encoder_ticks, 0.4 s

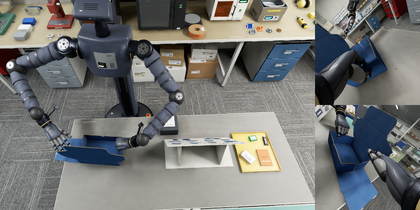R joints 60 69 -87 105 107 -18 -31, 506 -228 109, 12 29 -95, 70 66 29, 29, tips 56 104 74, 27 144 96, 4 153 102, -18 145 97, -40 123 85. L joints 52 41 -73 82 115 -51 -75, 502 99 53, 0 -26 -97, 1 97 -26, 0, tips 16 -37 122, 16 -54 125, 7 -45 63, -10 -42 56, -22 -42 51. Torso joints 750. Base. Camera 934 360 1186, -56 -4 -83, -7 100 0
2725,2837,1056,3238,3261,1847,1691,29,56,104,74,27,144,96,4,153,102,-18,145,97,-40,123,85,2635,2517,1214,2982,3354,1466,1191,0,16,-37,122,16,-54,125,7,-45,63,-10,-42,56,-22,-42,51,750,0,0,2048

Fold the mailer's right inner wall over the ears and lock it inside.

2758,2902,1054,3325,2748,1751,2346,30,55,104,75,27,144,96,4,153,102,-18,145,98,-40,123,85,2629,2504,1212,2963,3354,1466,1179,0,18,-59,112,22,-26,109,7,-44,64,-10,-43,56,-22,-42,50,750,0,0,2048
